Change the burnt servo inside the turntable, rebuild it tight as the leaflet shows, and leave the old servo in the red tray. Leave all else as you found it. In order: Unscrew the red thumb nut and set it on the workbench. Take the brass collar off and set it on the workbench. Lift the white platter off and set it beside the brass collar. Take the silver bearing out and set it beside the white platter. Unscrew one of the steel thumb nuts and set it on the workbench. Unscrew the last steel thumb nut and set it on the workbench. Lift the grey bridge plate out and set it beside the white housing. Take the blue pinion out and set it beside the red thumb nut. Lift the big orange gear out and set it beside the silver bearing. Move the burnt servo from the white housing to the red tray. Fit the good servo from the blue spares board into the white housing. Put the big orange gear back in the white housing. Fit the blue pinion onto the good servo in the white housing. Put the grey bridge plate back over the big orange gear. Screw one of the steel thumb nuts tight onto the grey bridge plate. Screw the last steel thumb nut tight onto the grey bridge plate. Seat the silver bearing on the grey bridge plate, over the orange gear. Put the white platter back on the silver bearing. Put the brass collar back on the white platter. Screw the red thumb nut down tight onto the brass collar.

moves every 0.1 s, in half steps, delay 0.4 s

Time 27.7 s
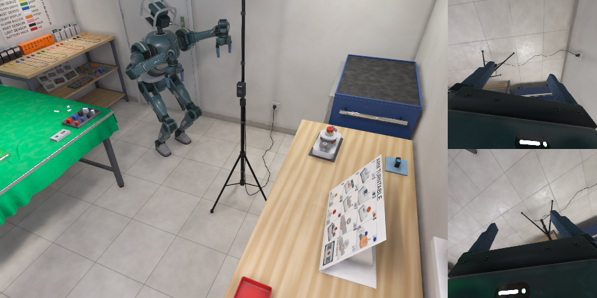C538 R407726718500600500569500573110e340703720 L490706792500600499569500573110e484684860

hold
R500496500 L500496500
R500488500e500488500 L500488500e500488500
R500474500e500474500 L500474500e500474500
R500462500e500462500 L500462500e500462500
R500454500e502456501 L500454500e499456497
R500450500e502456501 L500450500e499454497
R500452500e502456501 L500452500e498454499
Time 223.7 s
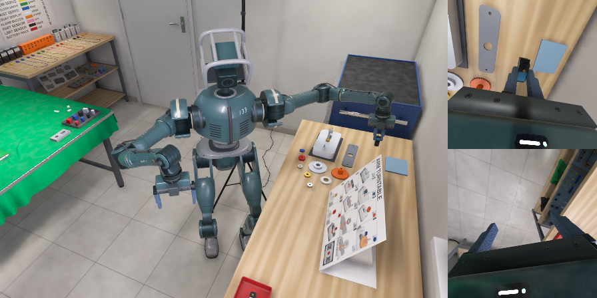C538 R449705430500600500599500516110e397682472 L679727548510599495590489459019e617688598

L495486497502500505500
L484476492503504508500
L459484474504512506500
L432498456502520501500e493510510
L417504446500526500500e490502515
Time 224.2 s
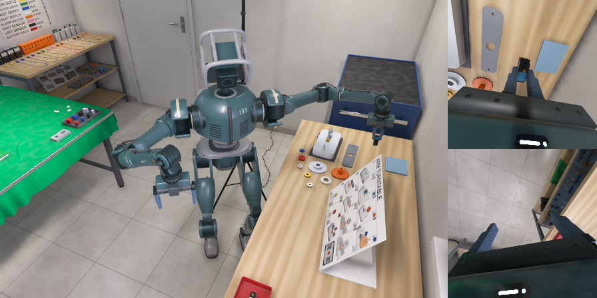C538 R449705430500600500599500516110e397682472 L677725548508600496591491458019e617687598

L411504441499528502500e495488511
L409506440499528502500
L409506440499528502500
L411504437499528502500
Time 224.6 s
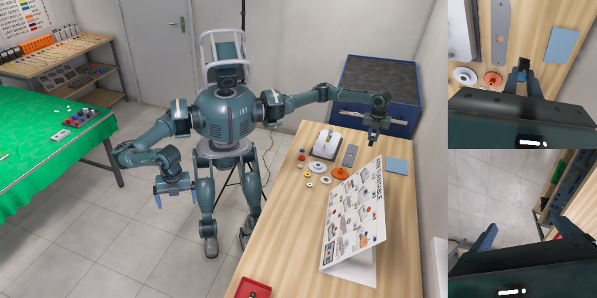C538 R449705430500600500599500516110e397682472 L667723542506600497586493449019e616688598

L414506434499528502500
L418506427499528502500
L423506425500528500500
L428504420500528500500
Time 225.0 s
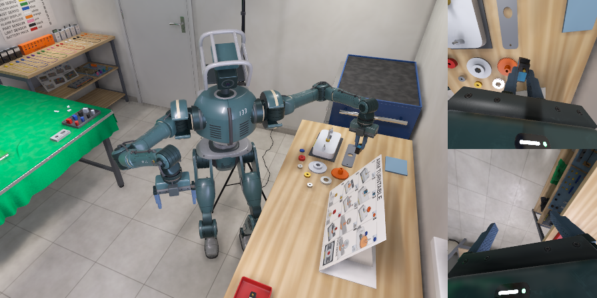C538 R449705430500600500599500516110e398683472 L645724527505600495571493430019e617686598

L432504416499528502500
L436504413499528502500
L438506412500528500500
L440506413500528500500
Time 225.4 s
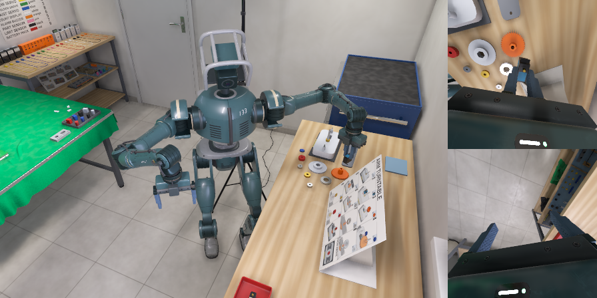C538 R449705430500600500599500516110e397683472 L628726511504600495555493416019e622684587

L440504413499526502500e512492406
L447504425497522501500e506490419
L456506439498520499500
L473508460500514500500
